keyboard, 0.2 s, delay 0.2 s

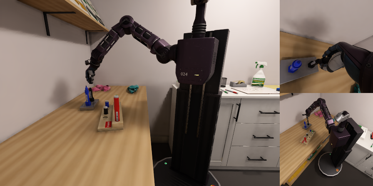R -346 169 913, 1 100 0, -78 1 63, 19, tips 13 22 104, 20 54 105, 5 54 105, -9 35 49, -18 35 44. Base. Camera 1146, 0 27 96, 100 0 0

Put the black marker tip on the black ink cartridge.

> a1 f1 w1 x15
